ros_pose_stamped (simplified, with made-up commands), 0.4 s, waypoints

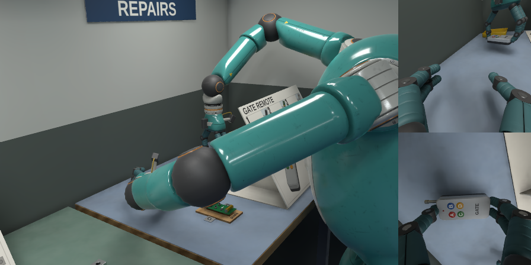R 457 -192 59, -1 0 -100, -80 59 1, 89, tips 0 -55 146, 12 51 146, -12 51 146. L 550 46 63, 28 -93 -26, -95 -22 -23, 90, tips 0 54 145, 12 -53 147, -12 -53 147. Base. Camera 92 934 486, 33 -90 -28, -94 -34 -3
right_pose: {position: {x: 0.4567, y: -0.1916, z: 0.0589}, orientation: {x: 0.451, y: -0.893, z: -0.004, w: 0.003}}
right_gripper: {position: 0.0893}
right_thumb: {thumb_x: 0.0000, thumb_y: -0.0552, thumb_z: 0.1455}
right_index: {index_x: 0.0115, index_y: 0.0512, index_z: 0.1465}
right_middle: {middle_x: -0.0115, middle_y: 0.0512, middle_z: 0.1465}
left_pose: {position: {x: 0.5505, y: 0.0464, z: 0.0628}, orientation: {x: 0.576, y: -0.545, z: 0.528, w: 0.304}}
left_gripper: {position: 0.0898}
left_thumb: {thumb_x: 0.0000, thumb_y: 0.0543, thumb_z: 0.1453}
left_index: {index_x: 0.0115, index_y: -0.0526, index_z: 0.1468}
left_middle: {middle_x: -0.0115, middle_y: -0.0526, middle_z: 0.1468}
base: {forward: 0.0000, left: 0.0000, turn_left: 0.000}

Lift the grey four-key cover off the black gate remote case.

right_pose: {position: {x: 0.5258, y: -0.1237, z: 0.0633}, orientation: {x: 0.250, y: -0.968, z: -0.003, w: 0.000}}
right_gripper: {position: 0.0743}
right_thumb: {thumb_x: 0.0000, thumb_y: -0.0179, thumb_z: 0.1407}
right_index: {index_x: 0.0115, index_y: 0.0216, index_z: 0.1435}
right_middle: {middle_x: -0.0115, middle_y: 0.0217, middle_z: 0.1435}
left_pose: {position: {x: 0.5506, y: 0.0465, z: 0.0626}, orientation: {x: 0.576, y: -0.545, z: 0.528, w: 0.304}}
left_gripper: {position: 0.0899}
left_thumb: {thumb_x: 0.0000, thumb_y: 0.0537, thumb_z: 0.1461}
left_index: {index_x: 0.0115, index_y: -0.0530, index_z: 0.1467}
left_middle: {middle_x: -0.0115, middle_y: -0.0530, middle_z: 0.1467}
